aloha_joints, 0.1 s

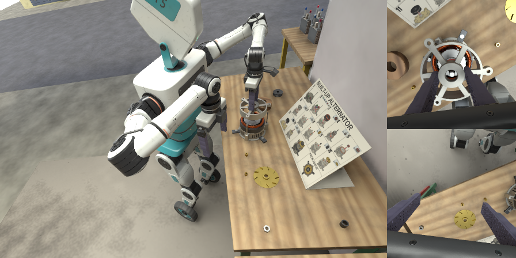R joints 119 46 -88 121 -61 98 -103, 333 -167 277, 0 0 -100, 0 100 0, 128. L joints 114 48 -100 124 -72 88 80, 353 176 195, 0 0 -100, 10 -100 0, 53. Torso joints 397. Base. Camera 626 -603 887, -47 53 -71, 83 53 -16
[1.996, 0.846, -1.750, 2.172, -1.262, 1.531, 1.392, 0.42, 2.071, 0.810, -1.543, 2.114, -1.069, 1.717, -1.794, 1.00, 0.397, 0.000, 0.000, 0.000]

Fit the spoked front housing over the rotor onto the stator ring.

[1.977, 0.848, -1.760, 2.184, -1.287, 1.516, 1.398, 0.34, 2.071, 0.810, -1.543, 2.115, -1.069, 1.717, -1.794, 1.00, 0.397, 0.000, 0.000, 0.000]
